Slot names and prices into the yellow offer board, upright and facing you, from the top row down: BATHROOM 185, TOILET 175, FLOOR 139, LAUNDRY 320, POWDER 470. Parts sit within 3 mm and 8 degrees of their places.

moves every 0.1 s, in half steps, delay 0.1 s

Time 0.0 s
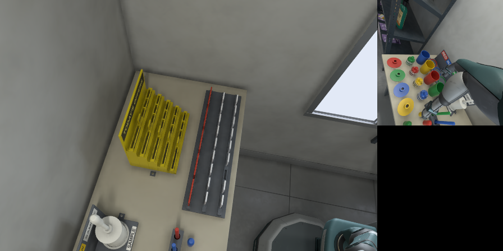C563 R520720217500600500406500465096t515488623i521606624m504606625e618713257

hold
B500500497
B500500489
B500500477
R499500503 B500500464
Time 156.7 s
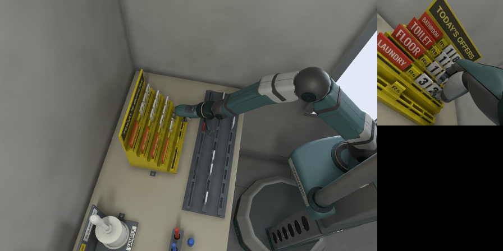C563 R499782401476595518407472523010t515529625i515564626m507544571e591672370

R565518404499486489500m500500502
R566518403498484488500m500500502
R565516404499484489500m500500502
R565518404499484489500
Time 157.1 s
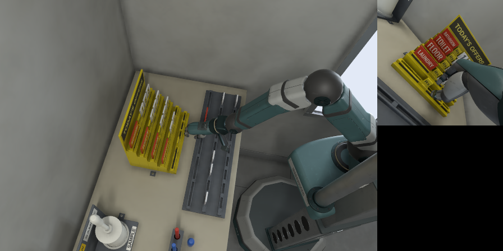C563 R513786382481597515403479513010t515529625i515564626m506543573e595666363

R565518404499482489500
R560518409499482489500
R552520420499484489500
R542524434498486492500
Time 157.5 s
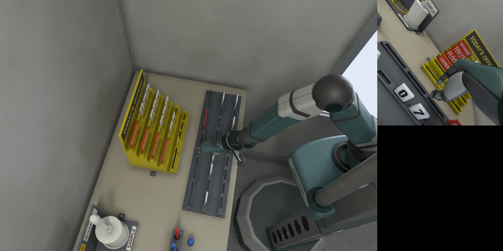C563 R525789363486598513401486501010t515529625i515564626m506543574e598662356

R532524449499490494500
R521520466500492496500
R511514478
hold
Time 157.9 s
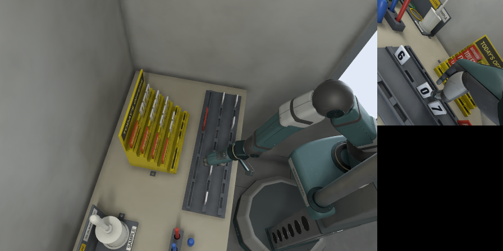C563 R531794355489599512401490494010t515529625i515564626m506543574e597662352

R503502496
hold
hold
R499500498
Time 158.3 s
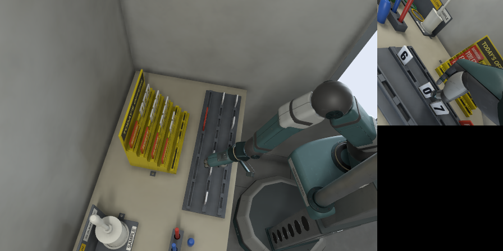C563 R532794354489599511401490494010t515529625i515564626m506543574e596662351

R499508498
R499518498t500507500i500494500
R500530500
R500534500t501507500i501493500
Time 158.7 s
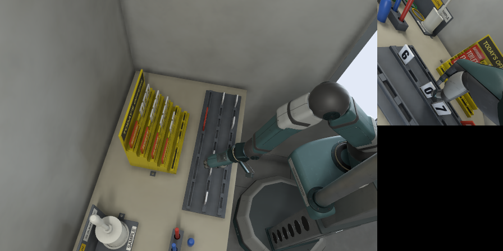C563 R532797354489599511401490494005t515532625i515561626m506543574e595664351

R500528500500500500500t500506500i501493500
R500518500t500506499i501493499
Rt500503499
Rt500505498i501494498m500500499
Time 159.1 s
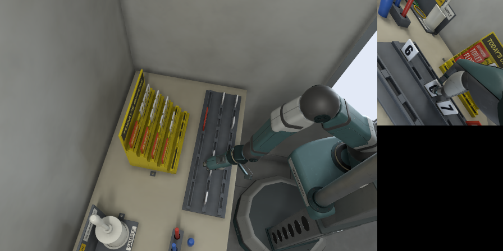C563 R532802354489599511401490494000t515538625i516555626m506543574e591668351

R500502500t501509497i502490497m500500497
Rt501512496i502488496
Rm500500497
R502500499m500500497
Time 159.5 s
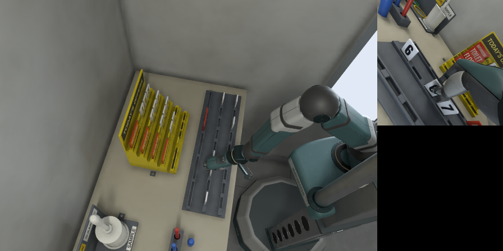C563 R532802354489599511401490494000t515538624i516555626m506543572e591668351

R502490499m500500497
R500476500m500500497
R500456500
R499440503m500500497
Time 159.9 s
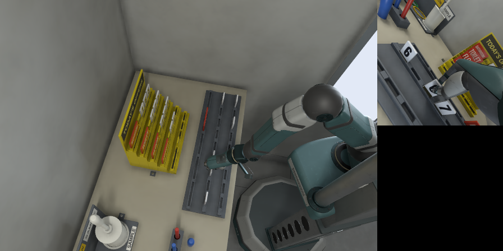C563 R532799354489599511401490494000t515538624i516555626m506544568e592666351

R495424516501502502500
R489420535501506506500m500500497
R478444564502512512500
R468476589505518518500
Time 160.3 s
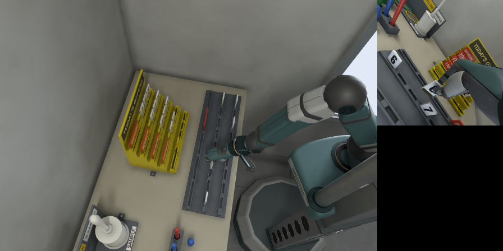C563 R530784358487598512401487497000t514538624i516554626m506544565e603657352

R462496604506518520500m500501498
R462500607508518519500
R464498607509518520500
R464498607509518520500
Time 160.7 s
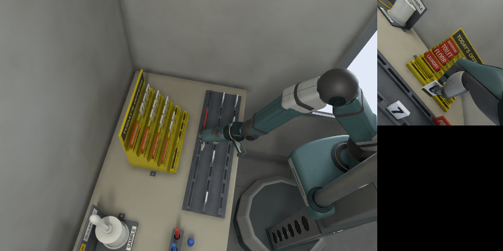C563 R522782379476595519404474508000t514538624i516554626m506545563e601659359

R464498607510516519500
R463498606510516519500
R465498605511514521500t504511497
R465500600512514518500
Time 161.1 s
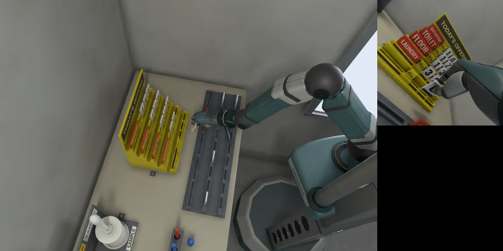C563 R514782400466590528410461517000t514538624i516554626m506545563e597666368

R461504589511510517500
R459506572510508515500
R458508549508504511500
R461508530506502508500
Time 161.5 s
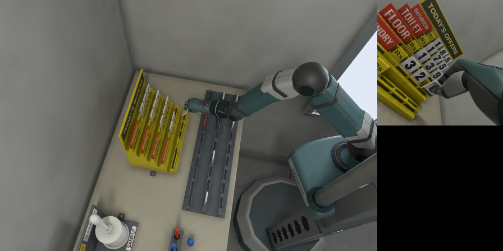C563 R505782417458583536416450520000t515538625i516554626m506545563e592674376

R472508515503500505500
R481506508502500504500
R490504503
R497504499
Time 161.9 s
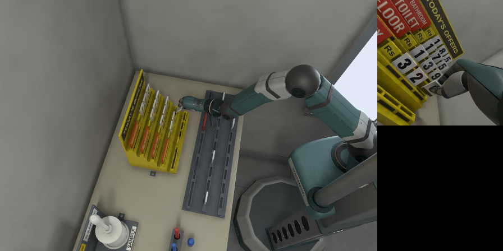C563 R500784420456581538418447519000t515538625i516554626m506545563e589680378

R501504497501500502500
hold
R500502500
hold
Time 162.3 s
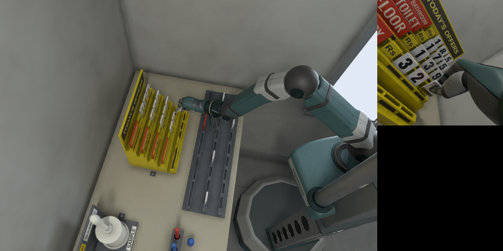C563 R500784420455581538418446518000t515538625i516554626m506545563e588681378

hold
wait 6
R502504499504500503500
R501510497505498504500
R501514497
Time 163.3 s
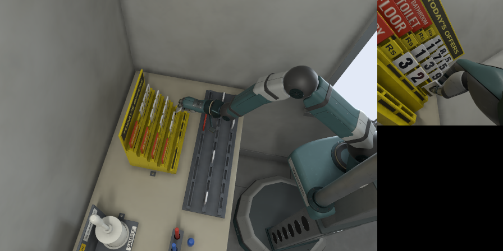C563 R500785420454580539418445517000t515538625i516554626m506545563e588681378

R499512498
R499506494
R497502490500498500500
R494500494496498488500
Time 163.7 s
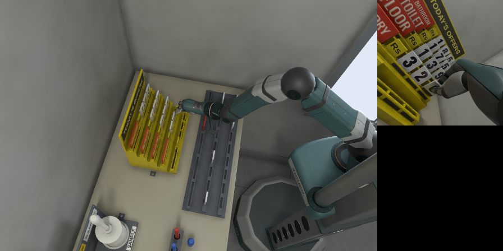C563 R499787419453579540419444516000t515538625i516554626m506545563e587683379

R491500500490500476500
R488498504486500469500
R488498504486500469500
R488496504486500469500
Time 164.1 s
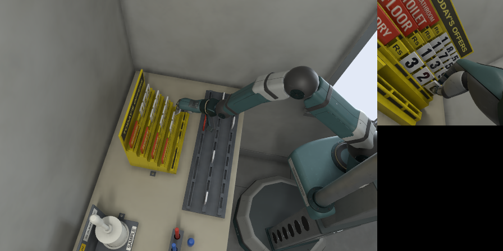C563 R498788419466588533411459519000t515538625i516554626m506545563e588681378

R488498504485500472500
R488502504
R488504504498500496500
R492506506503500505500
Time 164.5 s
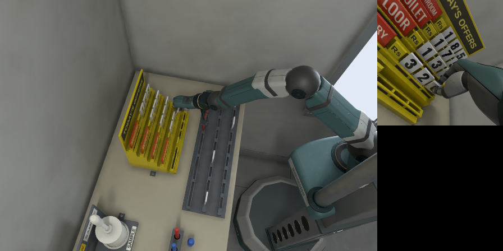C563 R496787419480594527406474522000t515538625i516554626m506545563e589679377

R497506511504502507500
R498504510
hold
R500500500501500502500
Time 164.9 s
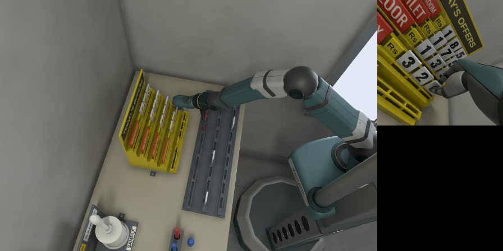C563 R495788421477593528407471522000t515538625i516554626m506545563e588681378

hold
hold
R499504503501500502500
R498508505502500504500
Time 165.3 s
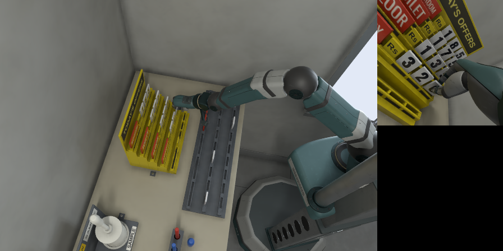C563 R495788421477593529407470522000t515538625i516554626m506545563e588681378

R498510505t505511496
R499508503t503508497i501492497
R500502500t501503499i500497499
Rt500499500i500501500
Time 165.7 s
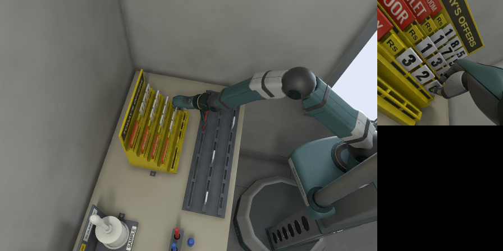C563 R495790422476592529408469522000t515538624i516554626m506545563e587683379

R500498500t500497500i500503500
R500496500t500495500i500505500
R500494500t500490500i499511499m500499505
R500494500t500493500i499508499m500499504
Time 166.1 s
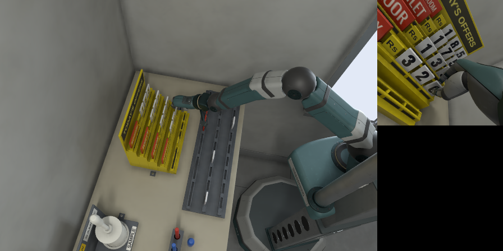C563 R495789422475592529408469522003t515534624i516559626m506545563e587683379

R500486500t500497500m500499508
R504474500498502501500i499500500
R520464499493506499500i500499500m500501504
R537462496487510498500m500500502
